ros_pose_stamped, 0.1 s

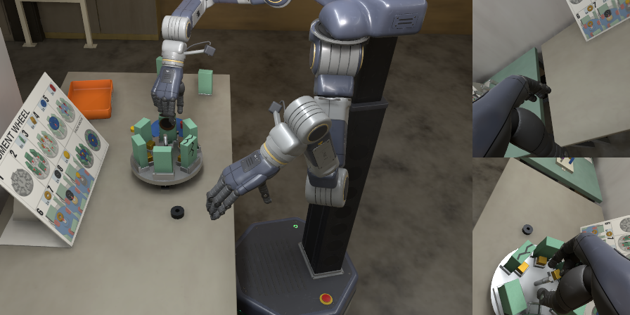R 419 -25 196, -9 -2 -100, 48 87 -7, 21, tips 15 22 124, 15 72 126, 7 43 74, -10 40 66, -21 39 60. L 341 420 274, 0 0 -100, -100 0 0, 96, tips 15 12 123, 21 -106 124, 4 -106 125, -13 -107 122, -28 -104 102. Base. Camera 527 1099 987, -19 -74 -64, -98 22 4
right_pose: {position: {x: 0.4195, y: -0.0246, z: 0.1960}, orientation: {x: -0.250, y: -0.967, z: 0.023, w: 0.042}}
right_gripper: {position: 0.0212}
right_thumb: {thumb_x: 0.0146, thumb_y: 0.0216, thumb_z: 0.1241}
right_index: {index_x: 0.0151, index_y: 0.0723, index_z: 0.1258}
right_middle: {middle_x: 0.0067, middle_y: 0.0432, middle_z: 0.0741}
right_ring: {ring_x: -0.0096, ring_y: 0.0401, ring_z: 0.0664}
right_little: {little_x: -0.0212, little_y: 0.0388, little_z: 0.0595}
left_pose: {position: {x: 0.3409, y: 0.4196, z: 0.2744}, orientation: {x: -0.707, y: 0.707, z: -0.001, w: 0.000}}
left_gripper: {position: 0.0960}
left_thumb: {thumb_x: 0.0150, thumb_y: 0.0120, thumb_z: 0.1231}
left_index: {index_x: 0.0211, index_y: -0.1057, index_z: 0.1242}
left_middle: {middle_x: 0.0040, middle_y: -0.1062, middle_z: 0.1253}
left_ring: {ring_x: -0.0126, ring_y: -0.1069, ring_z: 0.1215}
left_little: {little_x: -0.0282, little_y: -0.1044, little_z: 0.1022}
base: {forward: 0.0000, left: 0.0000, turn_left: 0.000}

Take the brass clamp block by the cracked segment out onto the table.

right_pose: {position: {x: 0.4170, y: 0.0096, z: 0.1835}, orientation: {x: -0.279, y: -0.959, z: 0.018, w: 0.044}}
right_gripper: {position: 0.0213}
right_thumb: {thumb_x: 0.0148, thumb_y: 0.0219, thumb_z: 0.1240}
right_index: {index_x: 0.0150, index_y: 0.0722, index_z: 0.1258}
right_middle: {middle_x: 0.0067, middle_y: 0.0434, middle_z: 0.0734}
right_ring: {ring_x: -0.0096, ring_y: 0.0399, ring_z: 0.0661}
right_little: {little_x: -0.0210, little_y: 0.0388, little_z: 0.0596}
left_pose: {position: {x: 0.3408, y: 0.4203, z: 0.2740}, orientation: {x: -0.707, y: 0.707, z: -0.001, w: 0.000}}
